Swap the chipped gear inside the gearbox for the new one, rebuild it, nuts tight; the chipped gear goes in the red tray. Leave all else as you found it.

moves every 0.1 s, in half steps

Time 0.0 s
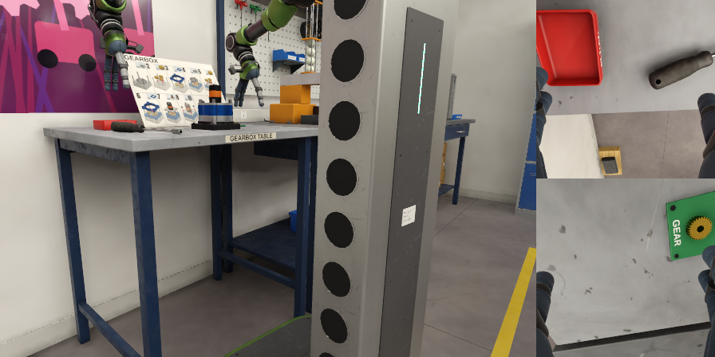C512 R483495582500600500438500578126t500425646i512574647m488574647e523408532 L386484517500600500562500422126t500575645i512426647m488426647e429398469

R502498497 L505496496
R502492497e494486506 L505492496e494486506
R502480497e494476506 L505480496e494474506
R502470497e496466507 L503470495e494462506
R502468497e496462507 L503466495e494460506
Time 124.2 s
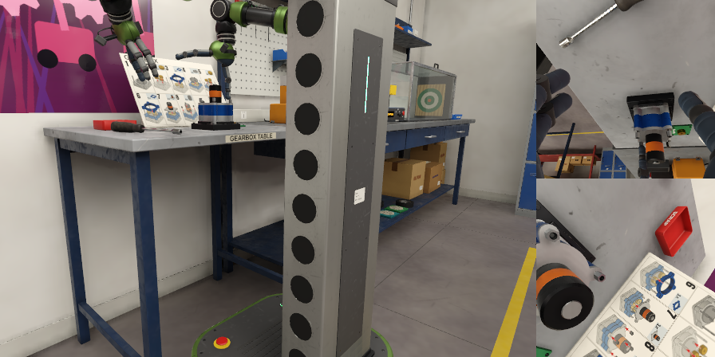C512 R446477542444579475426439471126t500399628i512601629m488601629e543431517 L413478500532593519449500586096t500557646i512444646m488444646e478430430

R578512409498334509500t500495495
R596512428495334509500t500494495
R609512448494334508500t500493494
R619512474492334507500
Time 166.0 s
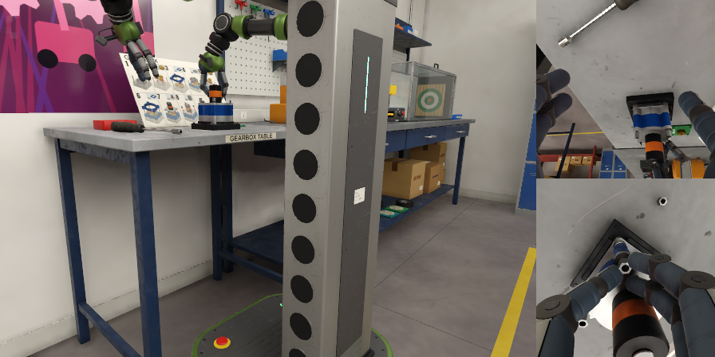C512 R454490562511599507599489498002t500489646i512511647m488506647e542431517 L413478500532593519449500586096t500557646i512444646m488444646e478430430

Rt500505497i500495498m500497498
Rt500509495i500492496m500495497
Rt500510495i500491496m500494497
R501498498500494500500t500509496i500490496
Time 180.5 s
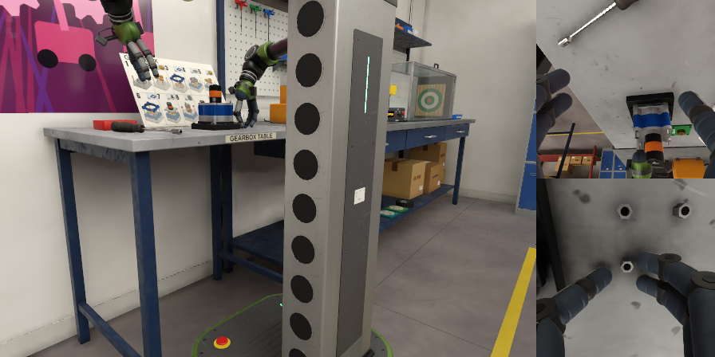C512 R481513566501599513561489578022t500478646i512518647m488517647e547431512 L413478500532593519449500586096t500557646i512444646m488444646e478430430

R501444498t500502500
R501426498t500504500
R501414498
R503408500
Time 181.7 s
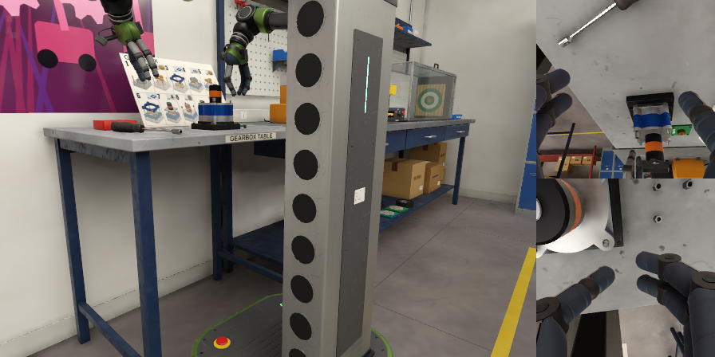C512 R473485547503599514567488573018t500482646i512517647m488517647e557429508 L413478500532593519449500586096t500557646i512444646m488444646e478430430

R429500409499518502500
R427500441499534502500
R433500469499552502500
R446500491499562502500
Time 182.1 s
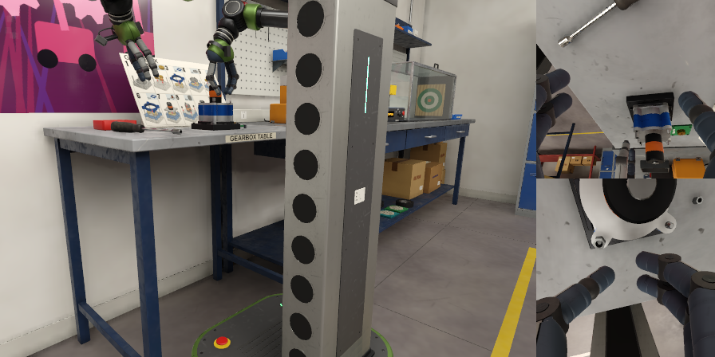C512 R462486536505599513578488562018t500482646i512517647m488517647e555430513 L413478500532593519449500586096t500557646i512444646m488444646e478430430

R458498503500560503500
R471498505500544503500
R485498503500526503500
R494498501
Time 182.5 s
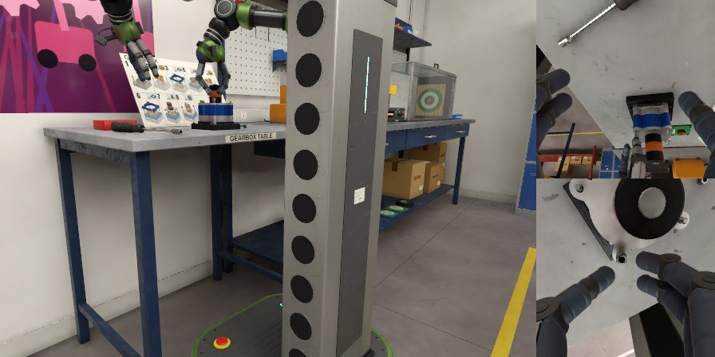C512 R456486536508599511592489538018t500482646i512517647m488517647e551430514 L413478500532593519449500586096t500557646i512444646m488444646e478430430

hold
hold
hold
R503502500500488500500
R503506500500476500500
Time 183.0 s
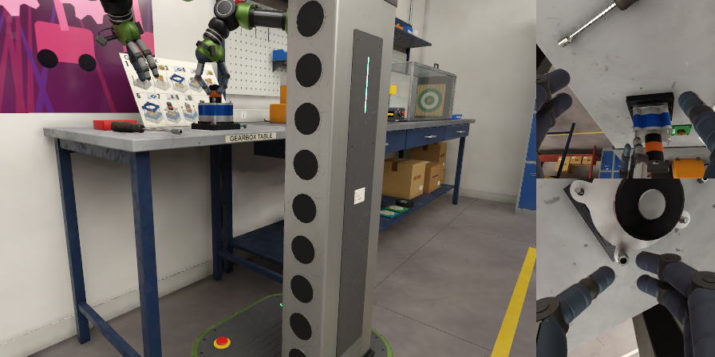C512 R456485536507599511592489537018t500482646i512517647m488517647e551430514 L413478500532593519449500586096t500557646i512444646m488444646e478430430

R506510499500462500500
R506512499500454500500
R506512499500456500500
R503512500500464500500
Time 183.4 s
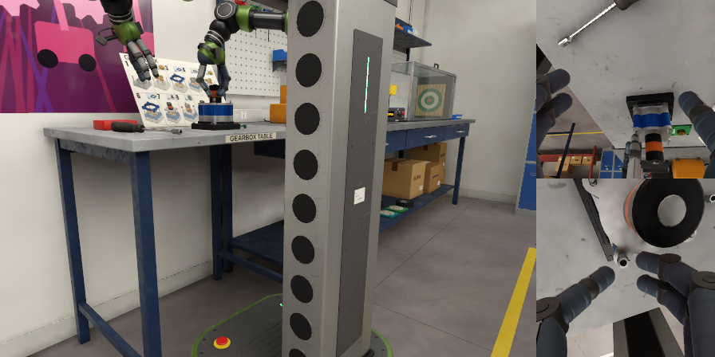C512 R456487536505599513581489557018t500482646i512517647m488517647e551430514 L413478500532593519449500586096t500557646i512444646m488444646e478430430

R503514500500478500500
R503518500
R504516498
hold
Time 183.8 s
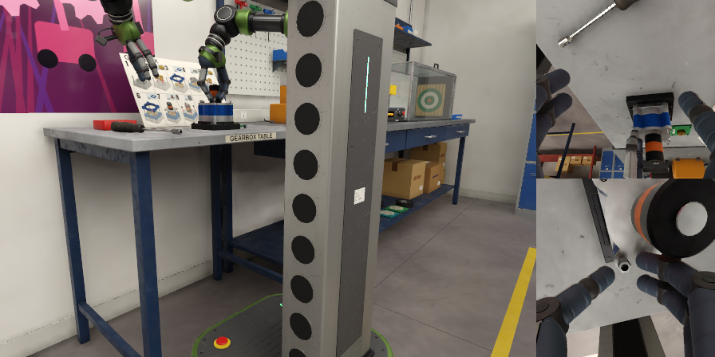C512 R456490537504599513575489565018t500482646i512517647m488517647e550431514 L413478500532593519449500586096t500557646i512444646m488444646e478430430

hold
hold
hold
Rt500505500i500495500m500495500
hold
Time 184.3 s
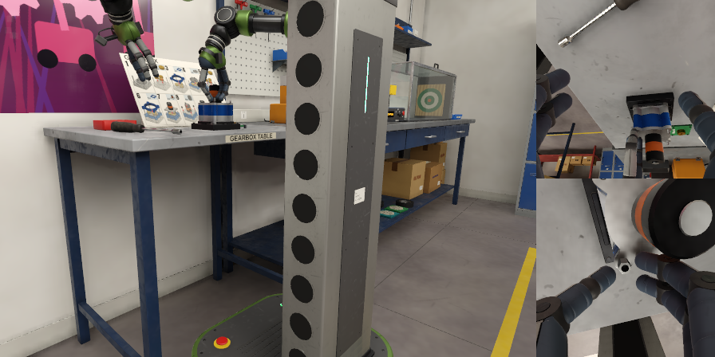C512 R456491536504599513575489565014t500484646i512516647m488515647e550431514 L413478500532593519449500586096t500557646i512444646m488444646e478430430

Rt500505500i500495500m500495500
Rt500505500i500494500m500495500
Rt500505500i500494500m500495500
Rt500505500i500494500m500495500
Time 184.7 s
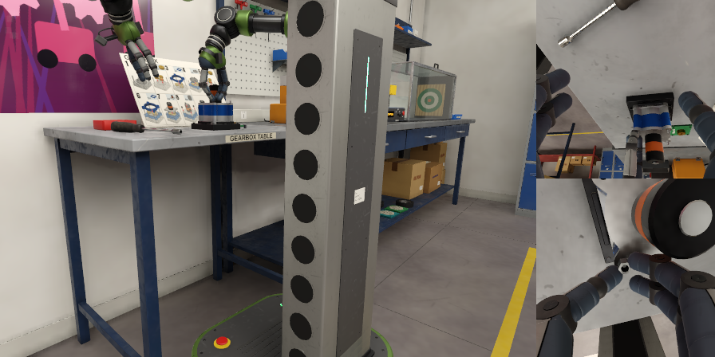C512 R456491536504599513575489565004t500489646i512510647m488509647e550431514 L413478500532593519449500586096t500557646i512444646m488444646e478430430

Rt500500499i500499500m500494500
Rt500504498i500496498m500498499
Rt500508497i500493497m500497498
Rt500511495i500490495m500495496
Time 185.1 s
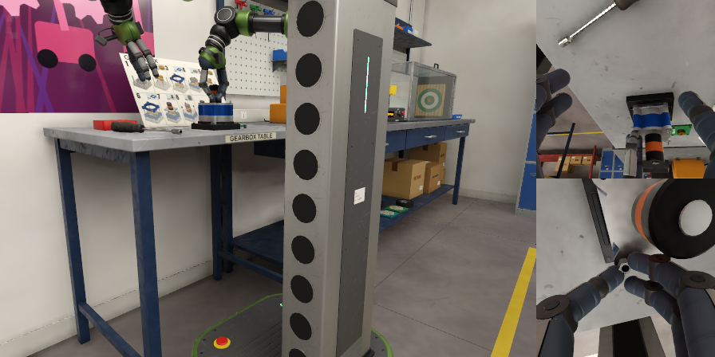C512 R456491536504599513575489565000t500491645i512510647m488505645e550431514 L413478500532593519449500586096t500557646i512444646m488444646e478430430

R501496498500494500500t500511495i500489495
R503492500500482500500m500496498
R503492500500478500500t500509496i500488495
hold
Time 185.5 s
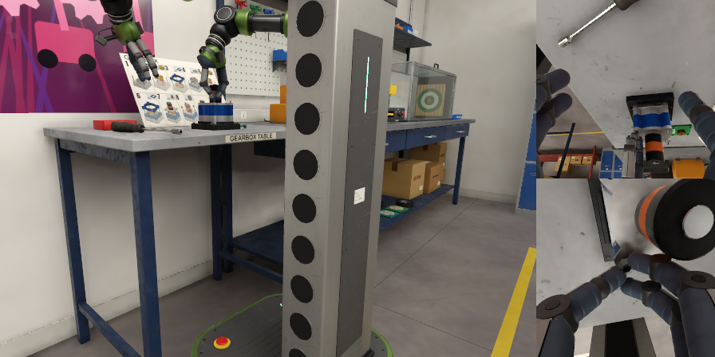C512 R456490537503599513570489571000t500492644i512511647m488502644e549431514 L413478500532593519449500586096t500557646i512444646m488444646e478430430

R503496500t500508497
hold
hold
hold
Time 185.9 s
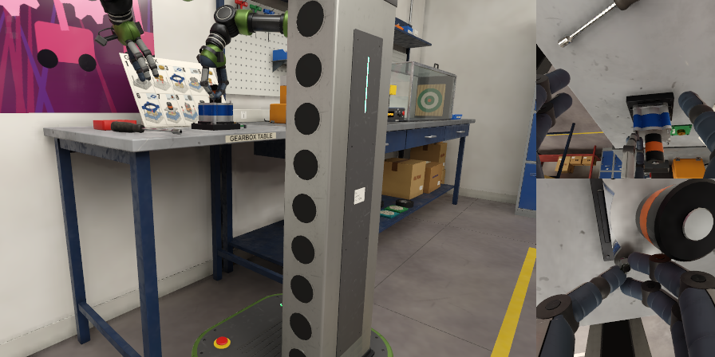C512 R457489537502599513568489572000t500492645i512511647m488502644e549431514 L413478500532593519449500586096t500557646i512444646m488444646e478430430

R504486498
R511474496500506500500
R523472490500524500500
R540480488500544500500
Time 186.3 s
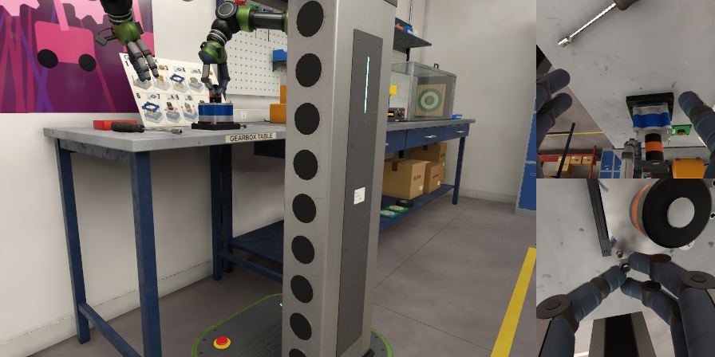C512 R458486536503599513573489567000t500492645i512511647m488502644e551430514 L413478500532593519449500586096t500557646i512444646m488444646e478430430

R562490508500544500500
R581496535500534500500
R584498571
R580500595502508501500
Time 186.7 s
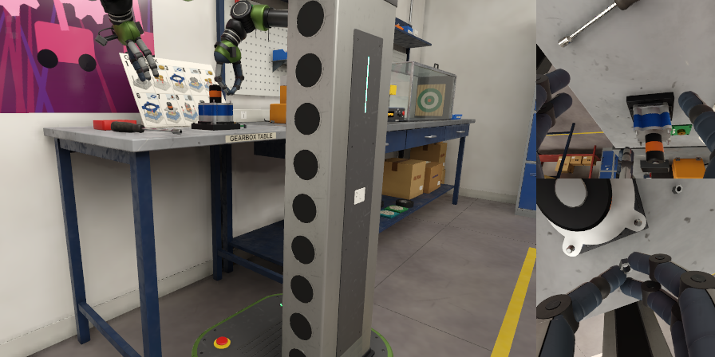C512 R470485542505599512584489553000t500492645i512511647m488502644e560429509 L413478500532593519449500586096t500557646i512444646m488444646e478430430

R571500611
R568500618
R564502620
R562506619501500498500
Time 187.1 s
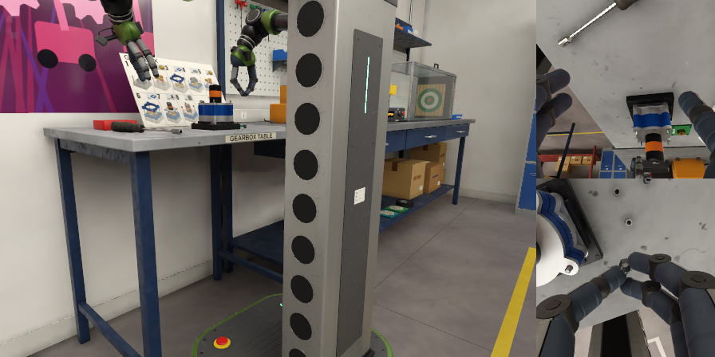C512 R481486561505599512585490552000t500492645i512511647m488502644e557429504 L413478500532593519449500586096t500557646i512444646m488444646e478430430

R554528603
R545550583
R529576550
R515592527
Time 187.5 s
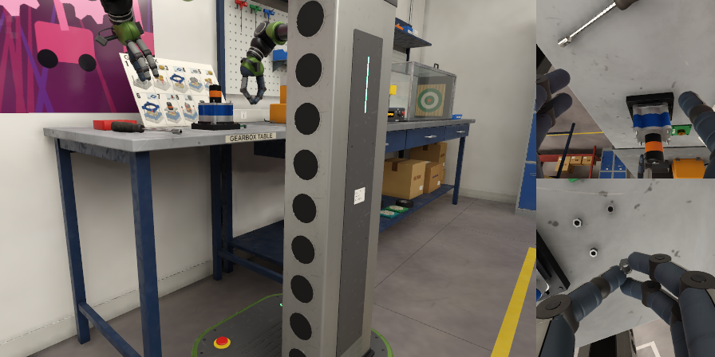C512 R488494574505599512585489552000t500492645i512511647m488502644e550430506 L413478500532593519449500586096t500557646i512444646m488444646e478430430

R505598506
R502594501i500487494
R501576498
R501558498
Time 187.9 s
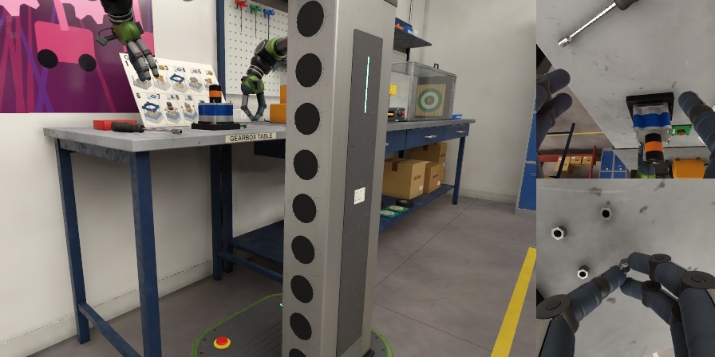C512 R488509575506599512585489552000t500492645i512510647m488502644e548430508 L413478500532593519449500586096t500557646i512444646m488444646e478430430

R501540498
R501528498
R501516498
hold
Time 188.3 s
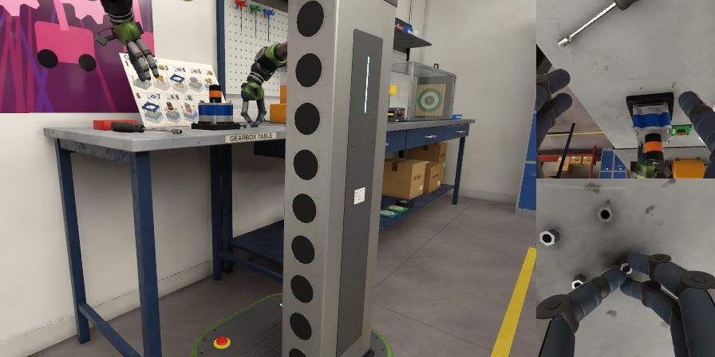C512 R488514575506599512585489552000t500492645i512510647m488502644e547430509 L413478500532593519449500586096t500557646i512444646m488444646e478430430

R501502498
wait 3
Rt500506498i500490496m500499500 Lt500496500i500505500m500505500
Rt500502499i500496499 Lt500488500i500513500m500513500
Rt500499500i500501500m500501500 Lt500488500i500513500m500513500
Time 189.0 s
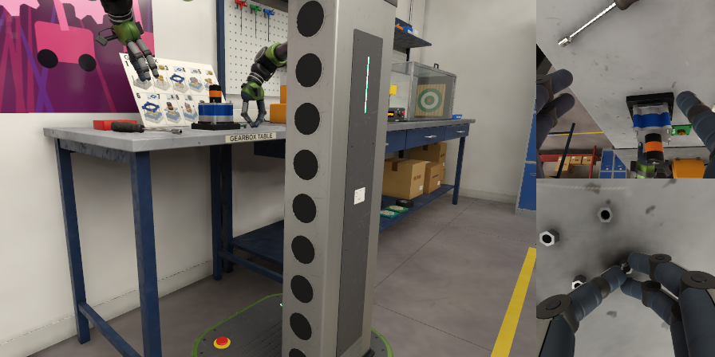C512 R488514575506599512585489552000t500492645i512511647m488502644e547430509 L413478500532593519449500586087t500553646i512449646m488449646e478430430

Rt500498500i500502500m500502500 Lt500488500i500513500m500513500
Rt500496500i500503499m500504500 Lt500488500i500511500m500511500
Rt500495500i500503499m500505500 Lt500492499i500506500m500506500
Rt500491501i500505499m500510501 Lt500498500
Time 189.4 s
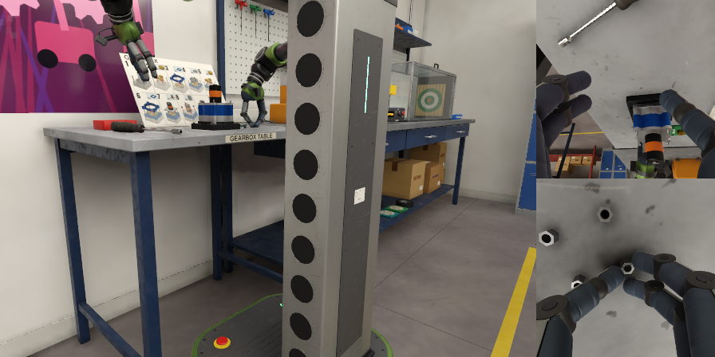C512 R488514574506599512585489552003t500489644i512514647m488505644e547430509 L413478500532593519449500586058t500538645i512463646m488463646e478430430

Rt500490501i500503500m500510502 Lt500494499i500504500m500504500
Rt500490501m500508502 Lt500485497i500512498m500512498
Rt500491502m500505502 Lt500496500i500503500m500503500
R501500498m500503501 L503498502500502500500t500504501i500498501m500498501
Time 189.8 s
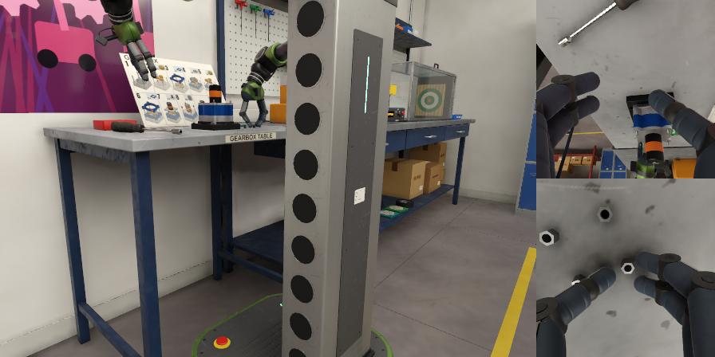C512 R488514574506599512585489552017t500482644i512517647m488515646e547430509 L413478500532593519449500586041t500528644i512470645m488470645e478430430

R501496498t500494502 L515496517501514506500i500495501m500495501
R501490498 L529492535501530511500
R500482500 L549488558501550518500
R500476500t500499501 L561484575500564523500
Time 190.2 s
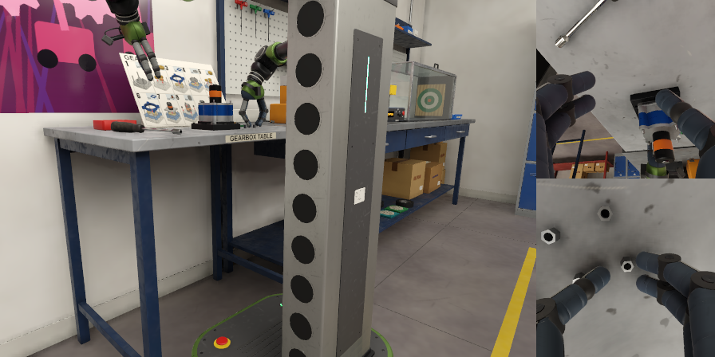C512 R488513574506599512585489552023t500477646i512517647m488516646e547430509 L417477505530594515461498592053t500536645i512466647m488465647e477430429

R500468500t500504500 L571482588500574526500
R499460502t500505499 L576482592502580527500
R498452506496494502500 L579482594504582528500
R495444509493486502500 L579482594504582528500
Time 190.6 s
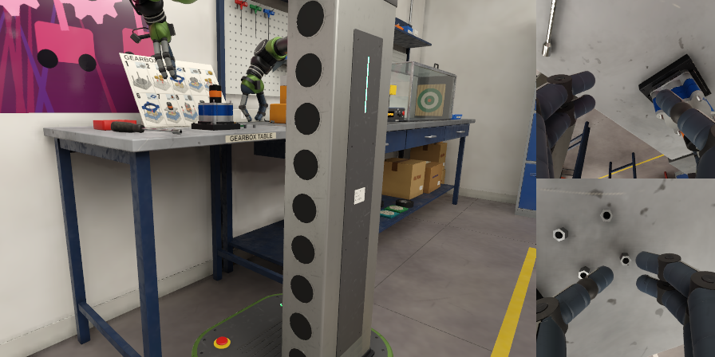C512 R488507575505599512584489553019t500481646i512517647m488516646e548430508 L428474519519598504503495600054t500536645i512465647m488465647e470431432

R492438514489478504500t500501500 L580482595504582528500
R489436517486472505500 L579482594502580527500
R487438520486472505500 L580486593503572522500
R488444519488474503500 L578488588502560517500
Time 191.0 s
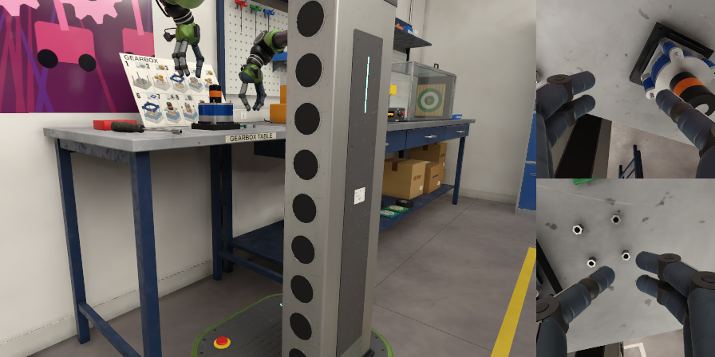C512 R486497577502600506577495564018t500482646i512517647m488517646e544431513 L440472534504600500547498588054t500536645i512465647m488465647e463431441

R489452517489478501500 L579494584501546508500
R493460512490482503500 L576500579502534504500
R495474506 L563516562500524500500
L545534543501516498500
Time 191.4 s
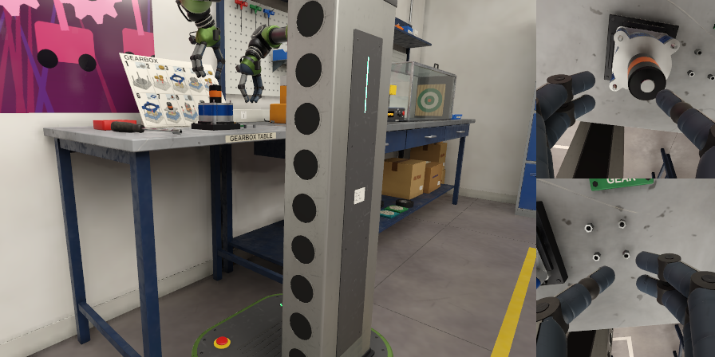C512 R484490580500600501569500572018t500482646i512517647m488517646e541431518 L452472548499600500566501575054t500536645i512465647m488465647e461430452

R498496499498498499500 L526548522
R500498497 L511554509
L503550500
L500540497
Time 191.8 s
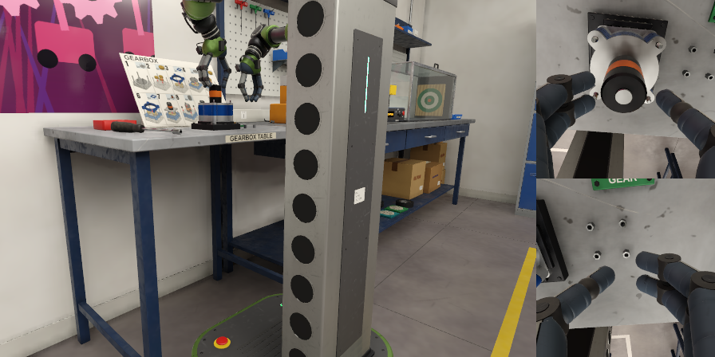C512 R484490580500600500568500573018t500482646i512517647m488517646e541431519 L455480551500600500568500573054t500536645i512465647m488465647e461430454

L500526497
hold
hold
hold
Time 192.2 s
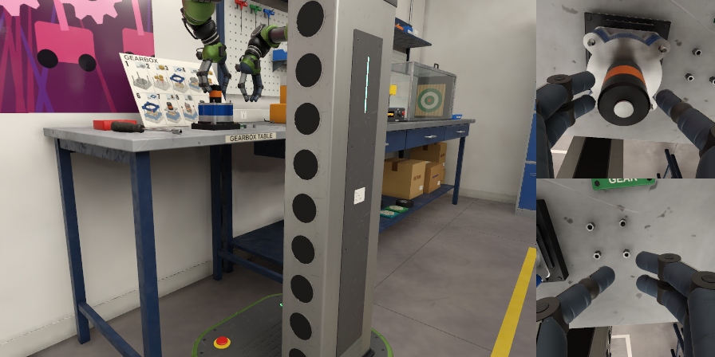C512 R484490580500600500568500573018t500482646i512517647m488517646e541431519 L455484551500600500568500573054t500536645i512465647m488465647e461430454

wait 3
R500500497 L500498497
R498500496
hold
R500498497
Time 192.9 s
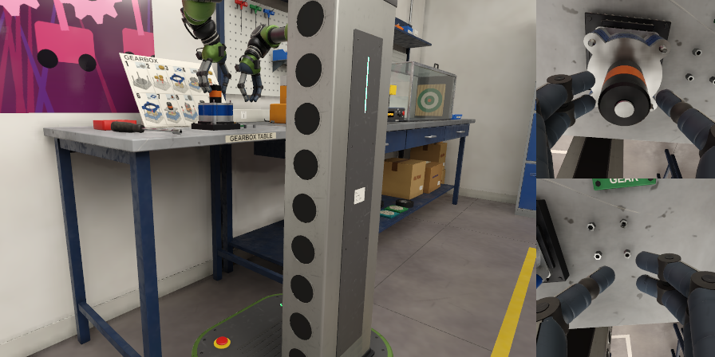C512 R484490580500600500568500573018t500482646i512517647m488517646e541431519 L455484551500600500568500573054t500536645i512465647m488465647e461430454

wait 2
Rt500492500i500508500m500509500 Lt500495500i500505500m500505500
Rt500484500i500516500m500517500
Rt500477500i500523500m500524500 Lt500495500i500505500m500505500
Rt500474500i500527500m500527500 Lt500495500i500505500m500505500
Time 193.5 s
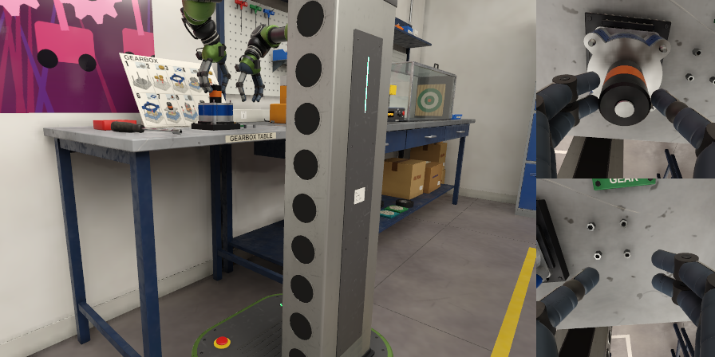C512 R484490580500600500568500573054t500464646i512535647m488535647e541431519 L455484551500600500568500573044t500531645i512470647m488470647e461430453

Rt500477500i500523500m500523500 Lt500495500i500505500m500505500
Ri500515499 Lt500495500i500505500m500505500
Lt500495500i500505500m500505500
Lt500501500i500505500m500501500
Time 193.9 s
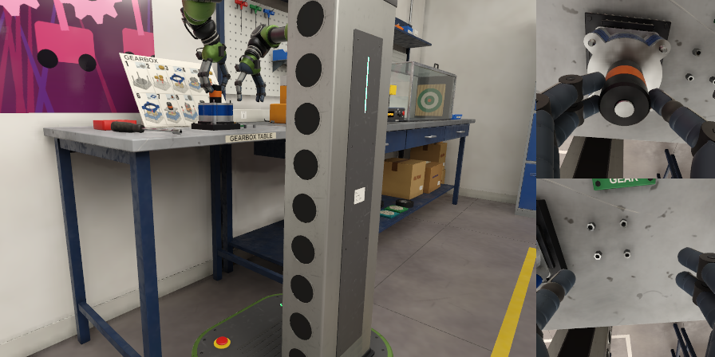C512 R484490580500600500568500573091t500445646i512554647m488553647e541431519 L455483551500600500568500573037t500528646i512475647m488474647e461430454

Lt500489497i500508498m500508498
Lt500477491i500516494m500517494
Lt500472489i500520493m500521493
Lt500478492i500515495m500516495
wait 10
L500492497
